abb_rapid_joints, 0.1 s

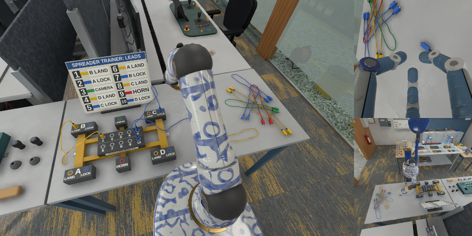R joints -6 45 -3 96 -47 62 -46, 527 -143 934, -12 -68 -72, 11 71 -69, 24, tips 0 -20 147, 17 10 147, -17 10 147. Torso joints 569. Base. Camera 11 134 1583, 56 -13 -81, -23 -97 0
MoveAbsJ [-5.6,45.1,-3.1,95.6,-47.5,61.6,-46.1], vmax, fine, tool0;
g_MoveTo 23.5;
Set_thumb [0.0,-20.0,146.9];
Set_index [17.0,9.6,146.6];
Set_middle [-17.3,9.5,146.5];
Set_torso [569.2];
Set_base [0.0,0.0,0.0];

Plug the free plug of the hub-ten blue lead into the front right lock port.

MoveAbsJ [-6.0,51.5,-4.4,95.1,-49.9,56.7,-41.5], vmax, fine, tool0;
g_MoveTo 23.8;
Set_thumb [0.0,-20.7,146.5];
Set_middle [-17.4,9.6,146.6];
Set_base [-0.1,0.2,0.0];
